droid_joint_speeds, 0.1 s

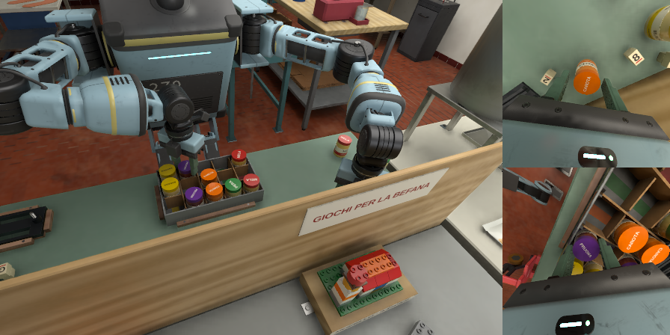R joints 123 22 -103 122 -88 77 -36, 356 -51 67, 0 0 -100, 71 71 0, 45. L joints 116 42 -100 71 95 -82 -17, 607 333 63, 1 -1 -100, 71 71 0, 60. Torso joints 434. Base. Camera 917 -95 631, -64 28 -72, 35 94 6

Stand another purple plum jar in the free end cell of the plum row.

[0.00, 0.00, 0.00, 0.00, 0.00, 0.00, 0.00, 0.63, 0.00, 0.00, 0.00, 0.00, 0.00, 0.00, 0.00, 0.45, 0.000, 0.000, 0.000, 0.00]
